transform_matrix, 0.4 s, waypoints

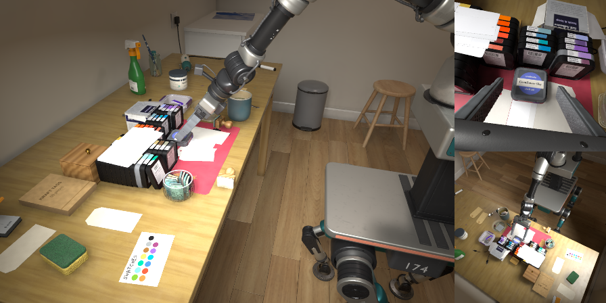R 742 18 52, 62 -1 -78, 1 -100 2, 98. Camera 392 841 542, 21 -81 -55, -97 -26 2
matrix: 0.784 0.011 0.621 0.742 0.023 -1.000 -0.011 0.018 0.620 0.023 -0.784 0.052; gripper: 0.098

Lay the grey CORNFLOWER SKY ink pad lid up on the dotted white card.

matrix: 0.787 0.020 0.616 0.767 0.045 -0.999 -0.025 0.017 0.615 0.047 -0.787 0.022
